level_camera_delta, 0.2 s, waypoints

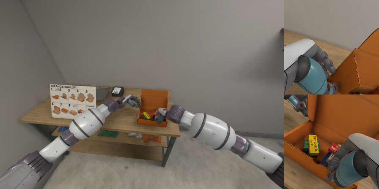R 130 623 475, -16 99 0, -2 0 100, 0, tips 22 51 153, 29 69 154, 6 67 153. L -27 565 613, 82 57 5, 4 2 -100, 22, tips 20 -38 153, 30 -84 155, 6 -78 154. Base. Head 5 37. Camera 1534, 0 60 80, 100 0 0

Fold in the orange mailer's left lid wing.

R498504500500500500500t503526489i500483493m500494496 L518498501500500503495t502498501i500502499m500505500 B500500500 E498500
